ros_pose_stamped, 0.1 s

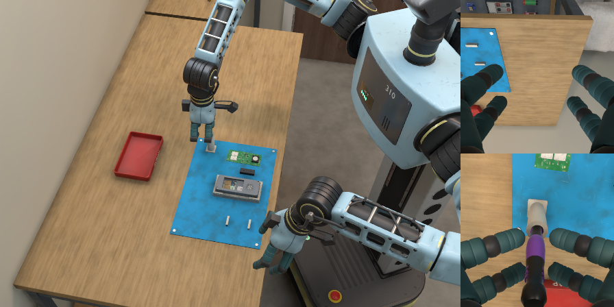R 491 -203 66, 0 0 -100, 39 92 0, 19, tips 19 -17 109, 19 18 109, -19 18 109, -19 -18 109. L 475 230 174, 31 -17 -94, 48 88 0, 65, tips 19 41 131, 19 -41 131, -19 -41 131, -19 41 131. Base. Camera 707 680 1135, -19 -59 -79, -95 31 0
right_pose: {position: {x: 0.4911, y: -0.2034, z: 0.0656}, orientation: {x: 0.201, y: 0.979, z: 0.001, w: 0.000}}
right_gripper: {position: 0.0186}
right_thumb: {thumb_x: 0.0186, thumb_y: -0.0173, thumb_z: 0.1090}
right_index: {index_x: 0.0186, index_y: 0.0175, index_z: 0.1089}
right_middle: {middle_x: -0.0186, middle_y: 0.0175, middle_z: 0.1089}
right_ring: {ring_x: -0.0186, ring_y: -0.0175, ring_z: 0.1089}
left_pose: {position: {x: 0.4746, y: 0.2303, z: 0.1737}, orientation: {x: 0.243, y: 0.953, z: -0.045, w: 0.174}}
left_gripper: {position: 0.0655}
left_thumb: {thumb_x: 0.0186, thumb_y: 0.0410, thumb_z: 0.1310}
left_index: {index_x: 0.0186, index_y: -0.0406, index_z: 0.1312}
left_middle: {middle_x: -0.0186, middle_y: -0.0407, middle_z: 0.1312}
left_ring: {ring_x: -0.0186, ring_y: 0.0408, ring_z: 0.1312}
base: {forward: 0.0000, left: 0.0000, turn_left: 0.000}

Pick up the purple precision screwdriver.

right_pose: {position: {x: 0.4918, y: -0.2040, z: 0.0671}, orientation: {x: 0.202, y: 0.979, z: 0.001, w: 0.000}}
right_gripper: {position: 0.0190}
right_thumb: {thumb_x: 0.0186, thumb_y: -0.0174, thumb_z: 0.1091}
right_index: {index_x: 0.0186, index_y: 0.0178, index_z: 0.1096}
right_middle: {middle_x: -0.0186, middle_y: 0.0178, middle_z: 0.1096}
right_ring: {ring_x: -0.0186, ring_y: -0.0178, ring_z: 0.1095}
left_pose: {position: {x: 0.4748, y: 0.2302, z: 0.1735}, orientation: {x: 0.243, y: 0.953, z: -0.045, w: 0.174}}
left_gripper: {position: 0.0660}
left_thumb: {thumb_x: 0.0186, thumb_y: 0.0415, thumb_z: 0.1311}
left_index: {index_x: 0.0186, index_y: -0.0406, index_z: 0.1314}
left_middle: {middle_x: -0.0186, middle_y: -0.0406, middle_z: 0.1314}
left_ring: {ring_x: -0.0186, ring_y: 0.0406, ring_z: 0.1314}
